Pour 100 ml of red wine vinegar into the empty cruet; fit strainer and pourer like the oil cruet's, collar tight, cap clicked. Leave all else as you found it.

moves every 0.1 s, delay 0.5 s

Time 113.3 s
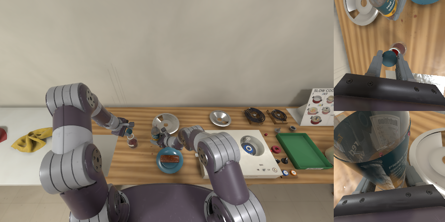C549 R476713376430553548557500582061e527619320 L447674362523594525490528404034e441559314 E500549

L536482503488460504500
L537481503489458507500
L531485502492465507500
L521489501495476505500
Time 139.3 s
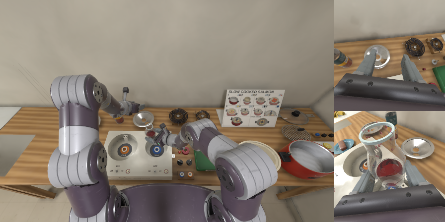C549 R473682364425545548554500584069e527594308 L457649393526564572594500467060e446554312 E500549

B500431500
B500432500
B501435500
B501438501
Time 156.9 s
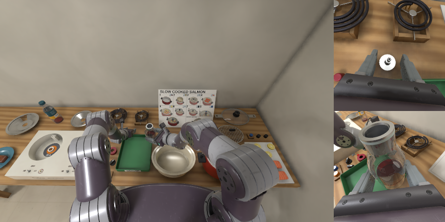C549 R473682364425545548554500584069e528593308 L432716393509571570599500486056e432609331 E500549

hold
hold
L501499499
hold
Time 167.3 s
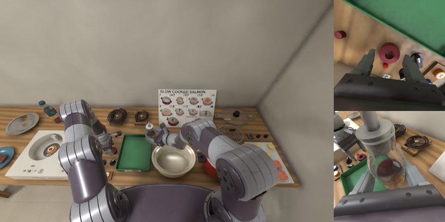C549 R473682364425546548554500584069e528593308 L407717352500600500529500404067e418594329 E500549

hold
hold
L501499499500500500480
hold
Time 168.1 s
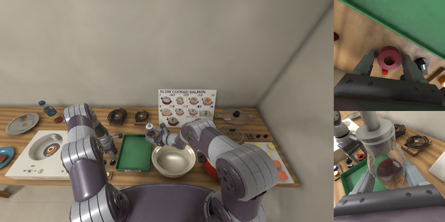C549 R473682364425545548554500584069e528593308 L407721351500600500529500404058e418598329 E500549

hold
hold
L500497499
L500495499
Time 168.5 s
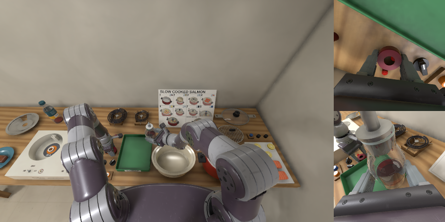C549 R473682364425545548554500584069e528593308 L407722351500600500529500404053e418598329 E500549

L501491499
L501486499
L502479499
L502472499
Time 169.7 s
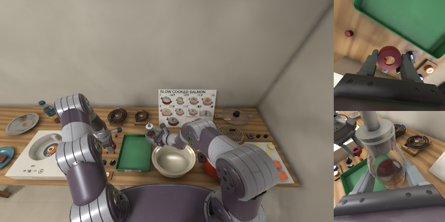C549 R473682364425545548554500584069e528593308 L413702352499600500535501406053e424580326 E500549

L540463500500487500500
L540463500500487499500
L540463500500487499500
L541463500499487499500
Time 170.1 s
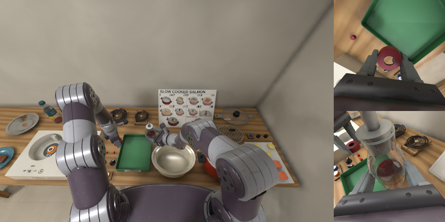C549 R473682364425545548554500584069e528593308 L428686352500600500553500415053e436566322 E500549

L540463499499487499500
L540463500500487499500
L539464500500487499500
L537465500499488499500
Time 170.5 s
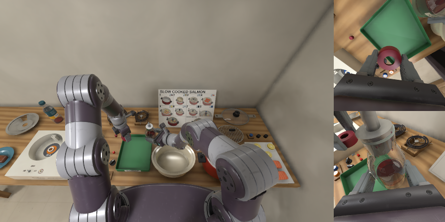C549 R473682364425545548554500584069e528593308 L444671353499600501568501427053e448555315 E500549

L532471500499490500500
L523479500500493500500
L513488500500496499500
L506494499500498499500
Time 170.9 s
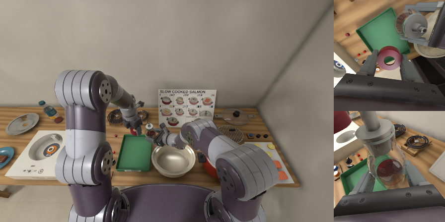C549 R473682364425545548554500584069e528593308 L460656353499600500581501441053e456547306 E500549

hold
L500499499
hold
hold
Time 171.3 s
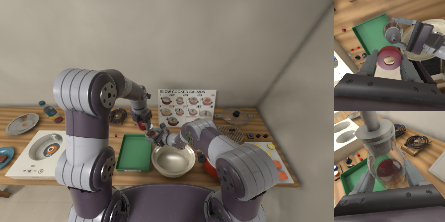C549 R473682364425545548554500584069e527593308 L470647353500600500587500450053e460544301 E500549

L503499504
L506500510
L509502516
L510505518
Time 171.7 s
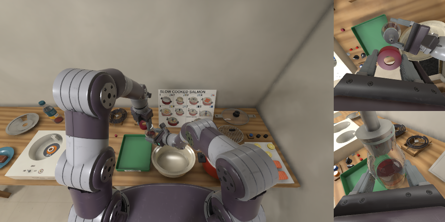C549 R473682364425545548554500584069e528593308 L470646353500600500587500451053e460544301 E500549

L507510512
L504514506
L502516501
L501516499
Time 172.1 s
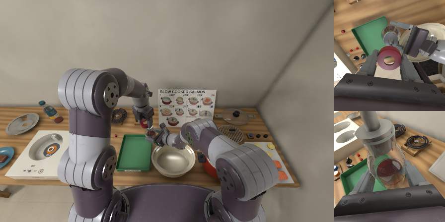C549 R473682364425545548554500584069e528593308 L472647358500600499587500450053e461546305 E500549

L500513499
L500508499
L500503499
hold
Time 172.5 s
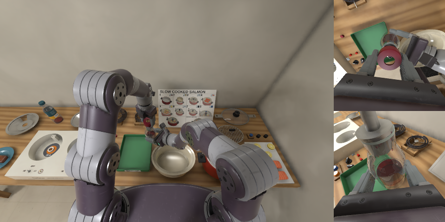C549 R473682364425545548554500584069e528593308 L474653361500600500587500451053e463550309 E500549

hold
L501500498
L501502499
L501503499
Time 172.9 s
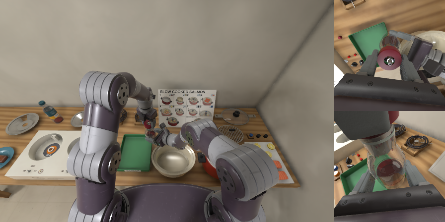C549 R473682364425545548554500584069e528593308 L474657361500600500587500450053e463552311 E500549

L501504499
L500505498
L500505498
L500506499
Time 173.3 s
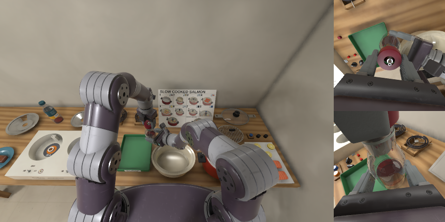C549 R473682364425545548554500584069e528593308 L475657361500600500587500450053e463552312 E500549

L500505499
L500504499
L500499499
hold
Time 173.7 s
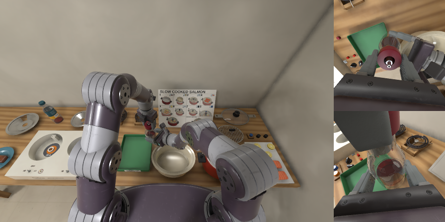C549 R473682364425545548554500584069e528593308 L475660361500600500587500450053e464553313 E500549

hold
hold
L500499499
hold
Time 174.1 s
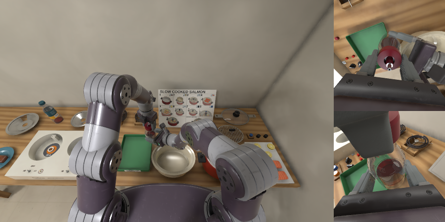C549 R473682364425545548554500584069e527594308 L475661361500600499587499450053e464554314 E500549

L500499499500504500500
L500499499500522501500
L500500499501543501500
L500501499501553500500
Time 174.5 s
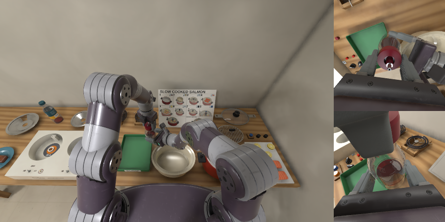C549 R473682364425545548554500584069e528593308 L475661361500600500587500450053e464554314 E500549

L500501499500555500500
L500500499500556501500
L500500498501556501500
L500500498500555500500
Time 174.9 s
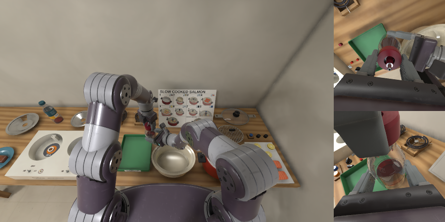C549 R473682364425545548554500584069e528593308 L475661361500600500567500426053e464554314 E500549

L500501498500555501500
L500501499500556501500
L500500499500556501500
L500501499500555501500
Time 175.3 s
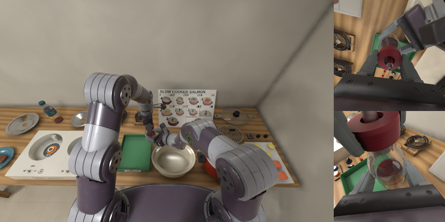C549 R473682364425545548554500584069e528594308 L475661361500600500493500400053e464554313 E500549

L500501498500555501500
L499501498500555501500
L499500498500556501500
L499500499500556501500
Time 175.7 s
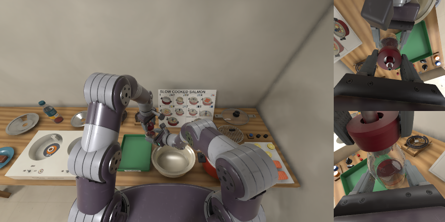C549 R473682364425545548554501584069e528594308 L475661361501600500423500437053e464554314 E500549

L500501499501555502500
L500501498501556502500
L500501498501556501500
L499500499501556501500
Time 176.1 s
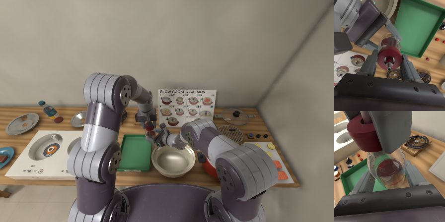C549 R473682364425545548554500584069e527594308 L475661361501600500401501513053e464554314 E500549

L499501499501555502500
L499501499501556501500
L500501499501556501500
L500500499501556501500
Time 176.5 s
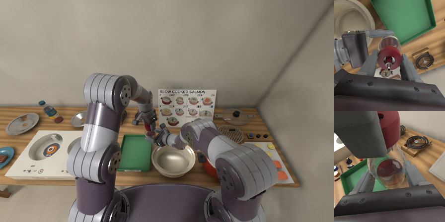C549 R473682364425545548554500584069e527594308 L475662361501600500441501581053e464555314 E500549

L500500499501556501500
L500500499501556501500
L500501499501555501500
L500501499501555500500
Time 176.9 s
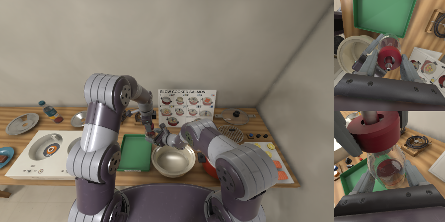C549 R473682364425545548554500584069e527594308 L475662361501600499517501598053e464555314 E500549

L500500499501552500500
L500500499501533501500
L500500499501513501500
hold
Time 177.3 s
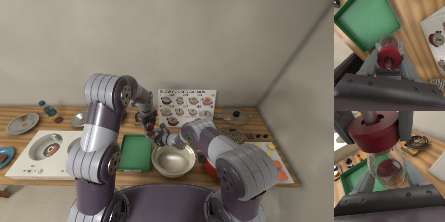C549 R473682364425545548554500584069e527594308 L475662361500600499584500555053e464555314 E500549

hold
L500500499500500500512
hold
L500500499
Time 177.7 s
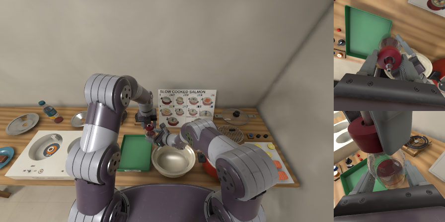C549 R473682364425545548554500584069e528594308 L475662361500600500600500508053e464555314 E500549

hold
L500499498501496501500
L500499499500477501500
L500499499500457500500
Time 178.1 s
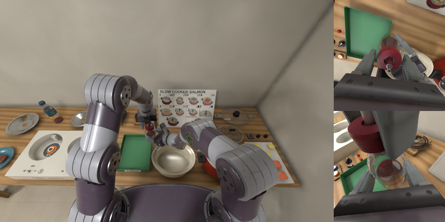C549 R473682364425545548554500584069e528593308 L475662361500600499600500508065e464555314 E500549

L500499499500446500500
L500499499501444500500
L501499499501444500500
L501499498500444500500
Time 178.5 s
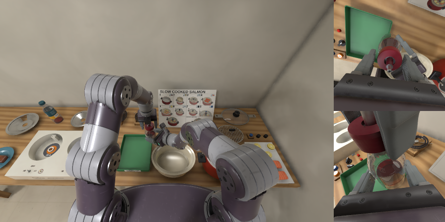C549 R473682364425545548554500584069e528593308 L475662361500600500598501521065e464555314 E500549

L500499498500445500500
L500499499500444500500
L500499499500445500500
L500499499500444500500
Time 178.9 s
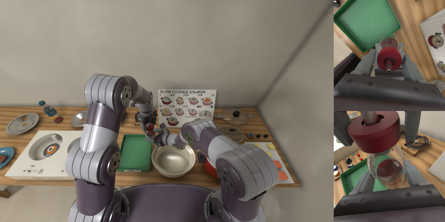C549 R473682364425545548554500584069e528593308 L475662361500600500553500585065e464555313 E500549

L500499499500444500500
L501499499500444500500
L501499499500444500500
L500499499501444500500
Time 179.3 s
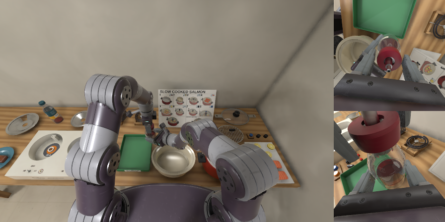C549 R473682364425545548554500584069e528593308 L475662361500600500476500597065e464555314 E500549

L500499499501444500500
L500499498500445500500
L500499498500445500500
L500499499500445500500
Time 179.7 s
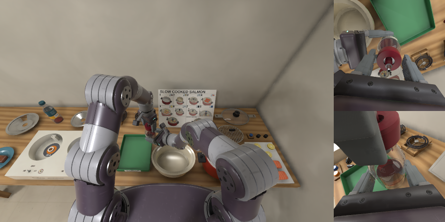C549 R473682364425545548554500584069e528593308 L475662361500600499413500548065e464555314 E500549

L501499499500445500500
L501499498500445500500
L500499498501444500500
L500499499501444500500
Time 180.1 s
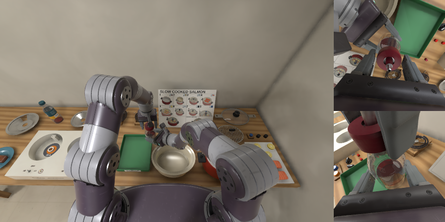C549 R473682364425545548554500584069e528593308 L474662361499600500405499469065e464555313 E500549

L500499499500444500500
L500499499500445500500
L500499499501444500500
L501499499501444500500
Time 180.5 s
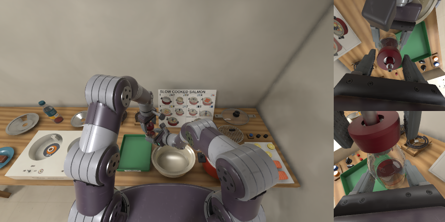C549 R473682364425545548554500584069e528593308 L475662361500600500456499410065e464555313 E500549

L501499498500444500500
L500499498500448500500
L500499499500467500500
L500499499501487500500
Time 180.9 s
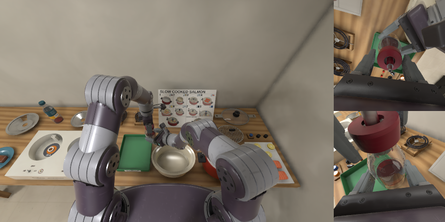C549 R473682364425545548554500584069e528593308 L474662361500600500535500407065e464556313 E500549

hold
hold
L501499499500501500483
hold
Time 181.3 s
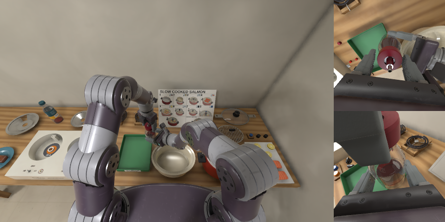C549 R473682364425545548554500584069e528593308 L475662361500600499587500450065e464556313 E500549

L500499499
hold
L500499498500500500493
L500499498500500500504
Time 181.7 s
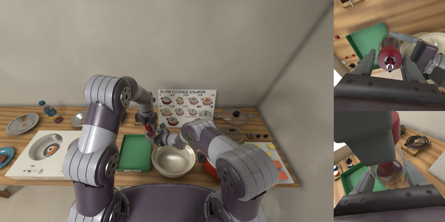C549 R473682364425545548554500584069e528593308 L475662361500600500588500452054e464555313 E500549

hold
L500499499
L500499499500504500500
L500499499500522501500
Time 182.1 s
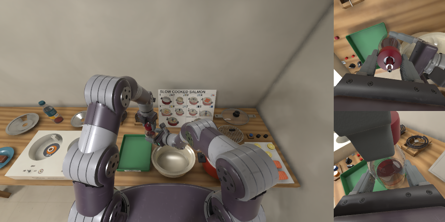C549 R473682364425545548554500584069e528593308 L475662361500600500588500452053e464555313 E500549

L500499499500543501500
L500499499500553500500
L500499498500555500500
L500499498500556501500
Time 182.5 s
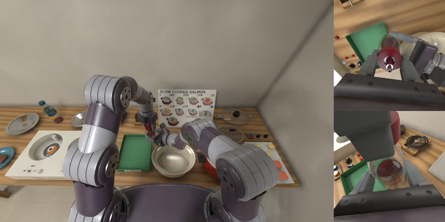C549 R473682364425546548554500584069e527593308 L475662361500600500587500450053e464555313 E500549

L500499498500556501500
L500500499499556501500
L500500499499556501500
L500499499500556501500
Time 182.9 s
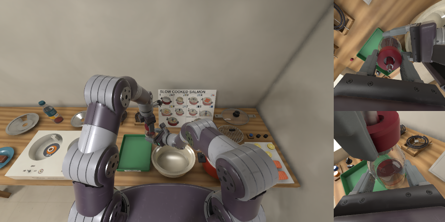C549 R473682364425545548554501584069e527593308 L475662361501600500534500406053e464555313 E500549

L500499498500556501500
L500499498500556502500
L499499498500556502500
L499500498500555502500
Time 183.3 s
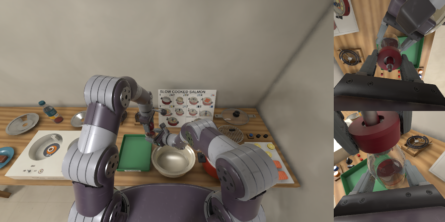C549 R473682364425545548554501584069e528593308 L475662361501600500454500411053e464556313 E500549

L499500499500556502500
L499500499500556502500
L499500498501556502500
L499500498501556502500
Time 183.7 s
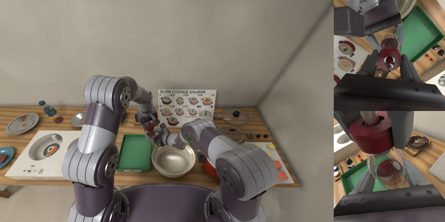C549 R473682364424544548554501584069e528594308 L475662361501600500404501472053e464556313 E500549

L499499498501556502500
L499499499501556502500
L500500499501556502500
L500500499501556501500
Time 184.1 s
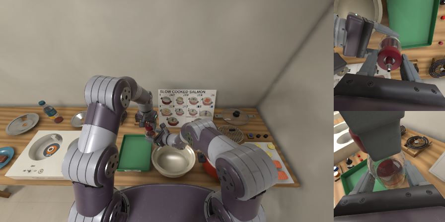C549 R473682364425544548554500584069e528594308 L475662361501600499414502551053e463556313 E500549

L499500499502556501500
L499499499502555501500
L500499499501556501500
L500499499501556501500
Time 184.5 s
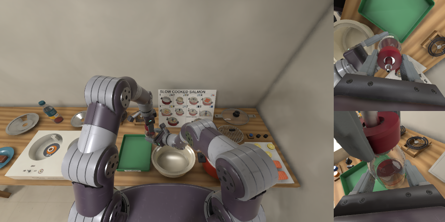C549 R473682364425544549554500584069e528594308 L475662361501600499478501597053e464556313 E500549

L500499500501555500500
L500499499501556500500
L500499499501552500500
L500499499501533500500
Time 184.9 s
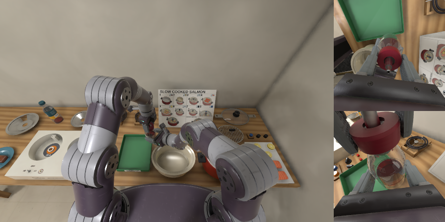C549 R473682364425545549554500584069e528594308 L475663361500600499556501583053e464556313 E500549

L500499499501513500500
hold
hold
L500499499500500500512
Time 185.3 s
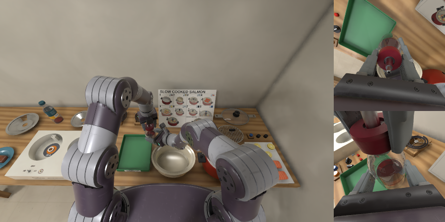C549 R473682364425545548554500584069e528593308 L475663361500600499598500518053e464556313 E500549

hold
hold
hold
L500499499501496500500
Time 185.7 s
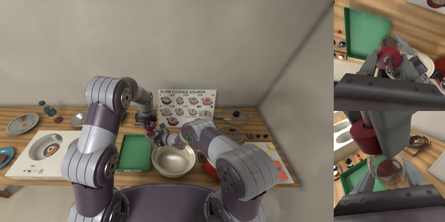C549 R473682364425545548554500584069e527593308 L475663361500600500600500507053e464556313 E500549

L500499499501478500500
L501499499500458500500
L501499499500448500500
L500499499500445500500
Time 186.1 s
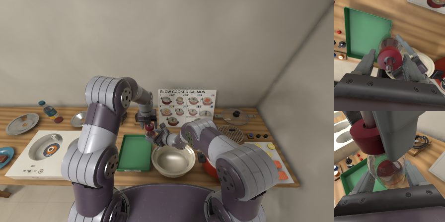C549 R473682364425545548554500584069e528593308 L475663361500600499600500507065e464556313 E500549

L500499498500445500500
L500499498500445500500
L501499498500445500500
L501499499500445500500
